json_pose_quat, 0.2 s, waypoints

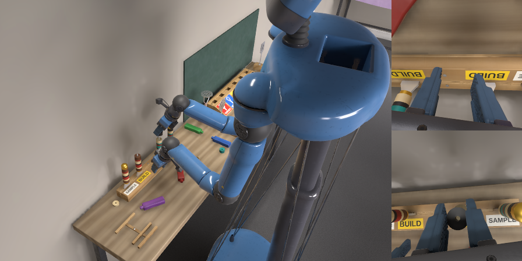R 572 -111 201, 51 1 -86, -8 -99 -6, 27. L 515 15 95, 38 -18 -91, 42 91 0, 42. Base. Camera -54 1046 1296, 27 -72 -64, -93 -38 3
{"right": {"position": [0.572, -0.111, 0.201], "rotation": [0.020, -0.963, 0.048, -0.263], "gripper": 0.027}, "left": {"position": [0.515, 0.015, 0.095], "rotation": [0.212, 0.209, 0.953, -0.047], "gripper": 0.042}, "base": [0.000, 0.000, 0.000]}

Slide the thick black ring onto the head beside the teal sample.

{"right": {"position": [0.576, -0.112, 0.198], "rotation": [0.019, -0.964, 0.048, -0.260], "gripper": 0.000}}
